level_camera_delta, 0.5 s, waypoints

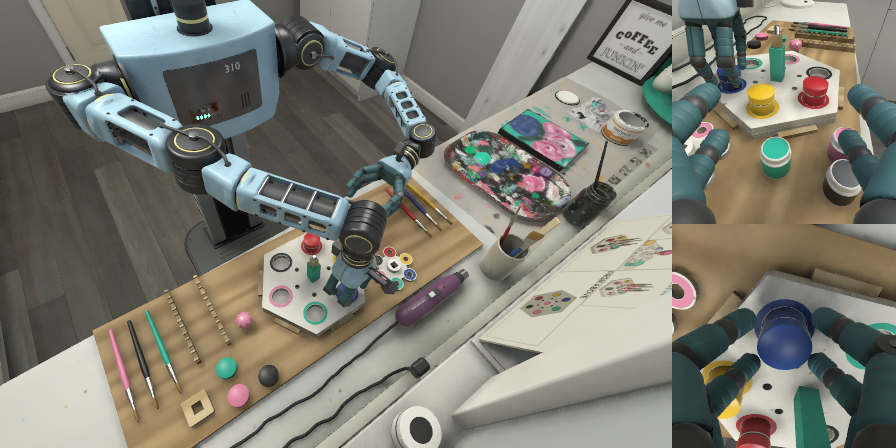R 77 656 309, 0 100 0, -65 0 -76, 36, tips 18 -26 131, 19 26 131, -19 26 131, -19 -26 131. L 120 597 504, -63 21 -75, -76 0 65, 84, tips 19 50 131, 19 -50 131, -19 -50 131, -19 50 131. Base. Camera 720, 6 81 58, 100 -7 0

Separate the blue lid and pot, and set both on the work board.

R499499500500500500485t500508500i500493500m500494500r500506500 L487500485500500500492t500497500i500503500m500503500r500498500 B500500500
